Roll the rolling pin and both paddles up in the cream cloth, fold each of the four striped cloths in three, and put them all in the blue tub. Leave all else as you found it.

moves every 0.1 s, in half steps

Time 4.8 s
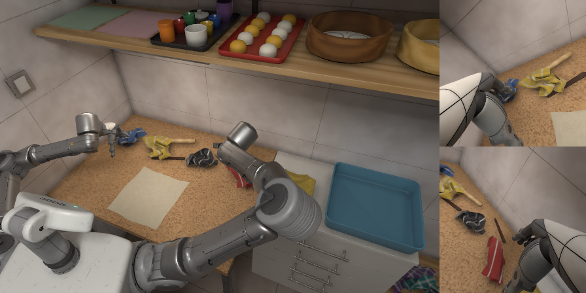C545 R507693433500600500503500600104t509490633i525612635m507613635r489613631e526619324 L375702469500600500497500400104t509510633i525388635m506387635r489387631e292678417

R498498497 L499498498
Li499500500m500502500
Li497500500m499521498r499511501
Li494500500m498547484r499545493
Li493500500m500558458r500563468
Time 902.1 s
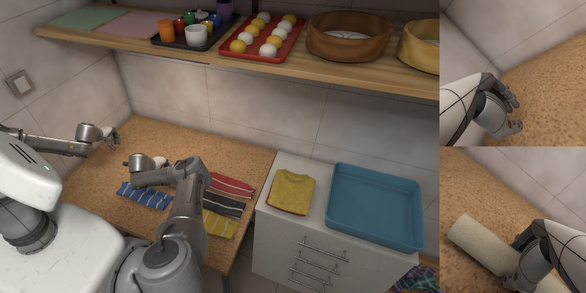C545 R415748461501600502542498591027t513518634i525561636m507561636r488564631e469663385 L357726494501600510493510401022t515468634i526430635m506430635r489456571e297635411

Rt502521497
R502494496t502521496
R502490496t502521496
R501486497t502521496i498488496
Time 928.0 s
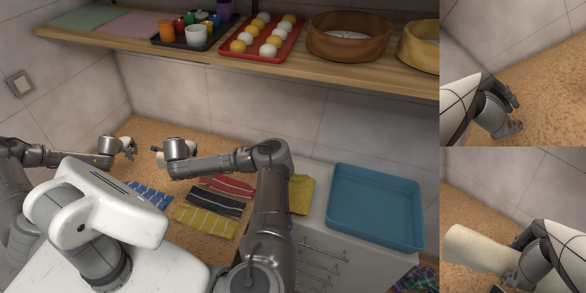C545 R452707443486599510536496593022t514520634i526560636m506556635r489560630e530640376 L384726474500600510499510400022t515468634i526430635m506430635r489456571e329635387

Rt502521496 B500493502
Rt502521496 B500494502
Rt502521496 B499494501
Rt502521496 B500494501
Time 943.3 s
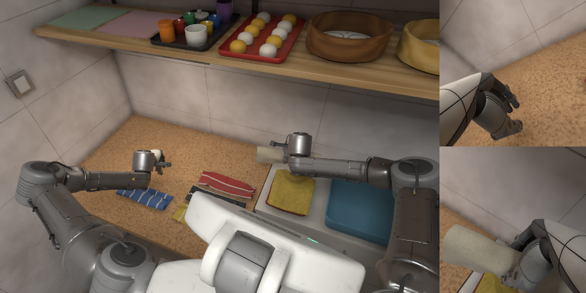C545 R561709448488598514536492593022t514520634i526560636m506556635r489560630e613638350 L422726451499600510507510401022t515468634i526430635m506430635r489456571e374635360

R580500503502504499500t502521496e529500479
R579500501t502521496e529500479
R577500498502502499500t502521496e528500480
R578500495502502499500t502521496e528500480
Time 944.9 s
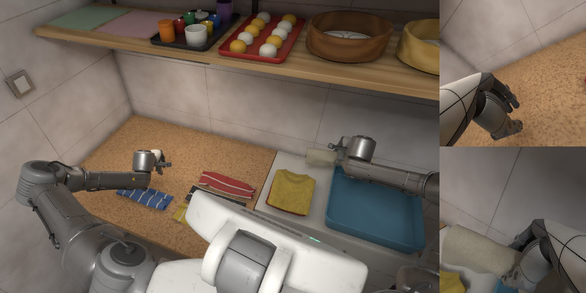C545 R611710442490598516541490590022t514520634i526560636m506556635r489560630e635634330 L422726451499600510507510401022t515468634i526430635m506430635r489456571e374635360

Rt502521496
Rt502521496
Rt502521496
Rt502521496
Rt502521496
R501496497t502521496
Rt502521496
Rt502521496
Rt502521496
Rt502521496
Rt502521496
Rt502521496
Rt502521496
Rt502521496
Rt502521496
Rt502521496
Rt502521496
Rt502521496
Rt502521496
Rt502521496
Rt502521496
Rt502521496
Rt502521496
Rt502521496
Rt502521496
Rt502521496
Rt502521496
Rt502521496
Rt502521496
Rt502521496
Rt502521496
Rt502521496
Rt502521496
Rt502521496
Rt502521496
Rt502521496
Rt502521496
Rt502521496
Rt502521496
Rt502521496
Rt502521496
Rt502521496
Rt502521496
Rt502521496
Rt502521496
Rt502521496
Rt502521496
Rt502521496
Rt502521496
Rt502521496
Rt502521496
Rt502521496
Rt502521496
Rt502521496
Rt502521496
Rt502521496
Rt502521496
Rt502521496
Rt502521496
Rt502521496
Rt502521496
Rt502521496
Rt502521496
Rt502521496
Rt502521496
Rt502521496
Rt502521496
Rt502521496
Rt502521496
Rt502521496
Rt502521496
Rt502521496
Rt502521496
Rt502521496
Rt502521496
Rt502521496
Rt502521496
Rt502521496
Rt502521496
Rt502521496
Rt502521496
Rt502521496
Rt502521496
Rt502521496
Rt502521496
Rt502521496
Rt502521496
Rt502521496
Rt502521496
Rt502521496
Rt502521496
Rt502521496
Rt502521496
Rt502521496i497487496
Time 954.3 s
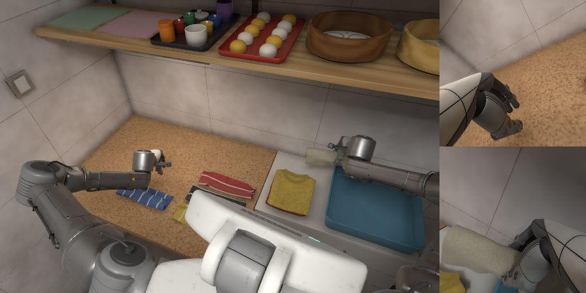C545 R611709442490598516541490590022t514520634i526560636m506556635r489560630e635634330 L422726451499600510507510401022t515468634i526430635m506430635r489456571e374635360

Rt502521496
Rt502521496
Rt502522496i496486495
Rt502522496
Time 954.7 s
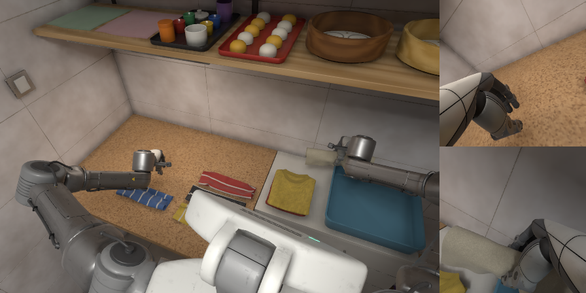C545 R611709442490598516541490590023t514520634i527561637m506556635r489560630e635634330 L422726451499600510507510401022t515468634i526430635m506430635r489456571e374635360

Rt502522496
Rt502522496
Rt502522496
Rt502522496
Rt502522496
Rt502522496
Rt502522496
Rt502522496
Rt502522496
Rt502522496
Rt502522496
Rt502522496
Rt502522496
Rt502522496
Rt502522496
Rt502522496
Rt502522496
Rt502522496
Rt502522496
Rt502522496
Rt502522496
Rt502522496
Rt502522496
Rt502522496
Rt502522496
Rt502522496
Rt502522496
Rt502522496
Rt502522496
Rt502522496
Rt502522496
Rt502522496
Rt502522496
Rt502522496
Rt502522496
Rt502522496
Rt502522496
R506498494t502522496
R516498491t502522496
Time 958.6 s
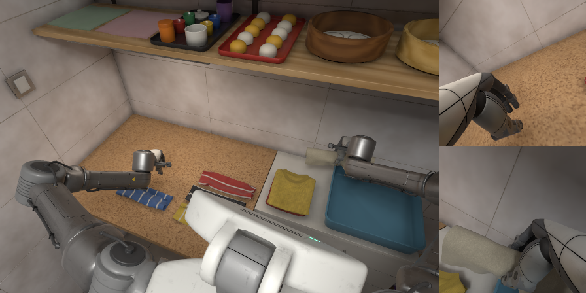C545 R611709442490598516541490590022t513520635i526560637m506556635r489560630e635634330 L422726451499600510507510401022t515468634i526430635m506430635r489456571e374635360

R528498489t502522496
R536498486t502522496
R540500486t502522496
R546502483498500501500t502522496
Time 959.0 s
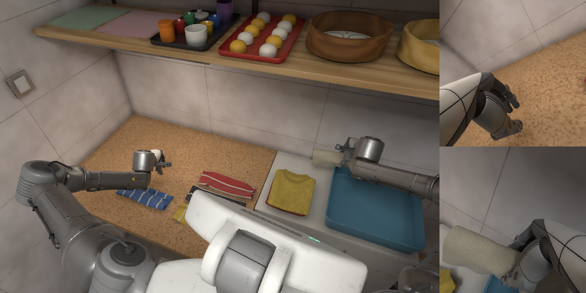C545 R618710440490598516541490590022t513520635i526560637m506556635r489560630e638634327 L422726451499600510507510401022t515468634i526430635m506430635r489456571e374635360

R547502482t502522496e508492491
R547502482t502522496e508496491
R546502483t502522496e508498486
R546504483t502522496e507502492
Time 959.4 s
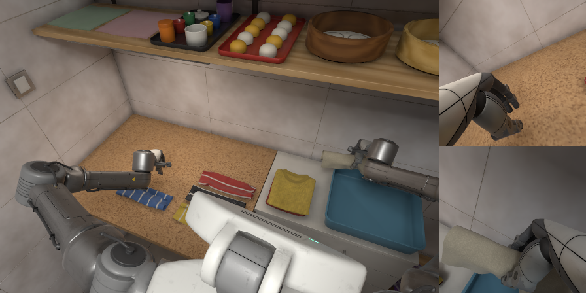C545 R627711437489598515541491591022t513520635i526560637m506556635r489560630e640633323 L422726451499600510507510401022t515468634i526430635m506430635r489456571e374635360

R547506482t502522496e506498490
R547504482t502522496
R551504480t502522496
R555506480t502522496
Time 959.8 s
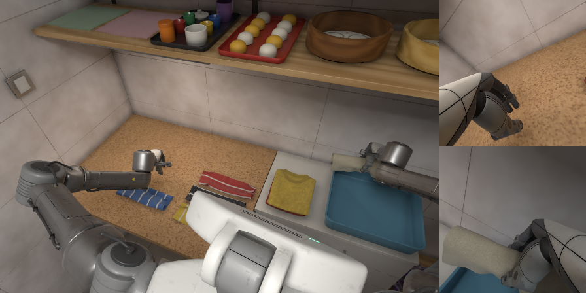C545 R637712434489598515541491591022t513520635i526560637m506556635r489560630e642632320 L422726451499600510507510401022t515468634i526430635m506430635r489456571e374635360

R555510480t502522496
R553512479t502522496
R543514483t502522496
R533514486t502522496
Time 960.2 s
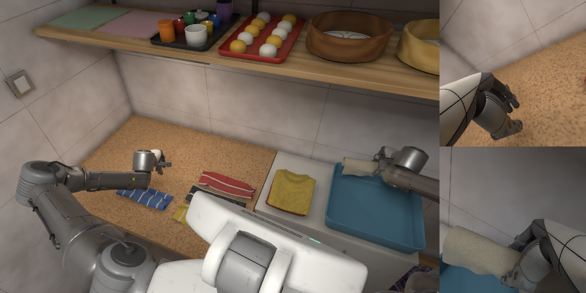C545 R647715431489598515541491591022t513520635i526560637m506556635r489560630e644633317 L422726451499600510507510401022t515468634i526430635m506430635r489456571e374635360

R517520493t502522496
R508526498t502522496
R500534500t502522496
R500542500t502522496e487532517
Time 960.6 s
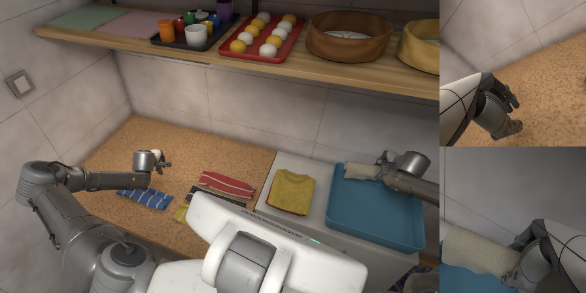C545 R651720430489598515541491591022t513520635i526560637m506556635r489560630e644637318 L422726451499600510507510401022t515468634i526430635m506430635r489456571e374635360

R499546498t502522496e486536520
R499546498t502522496e486542515
R497538499t502522496e485534511
R501532497t502522496
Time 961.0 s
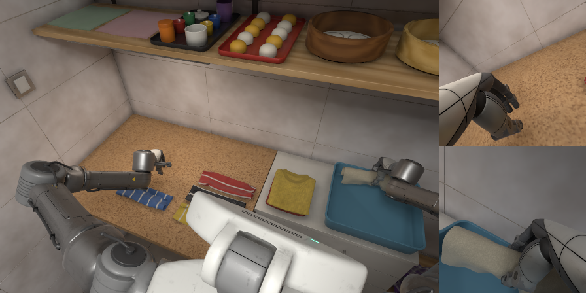C545 R651731430489598515541491591022t513520635i526560637m506556635r489560630e641644319 L422726451499600510507510401022t515468634i526430635m506430635r489456571e374635360

R499516498t502522496
Rt502522496
Rt502522496
Rt502522496
Rt502522496
Rt502522496
Rt502522496
Rt502522496
Rt502522496
R498496497t502522496
Rt502522496
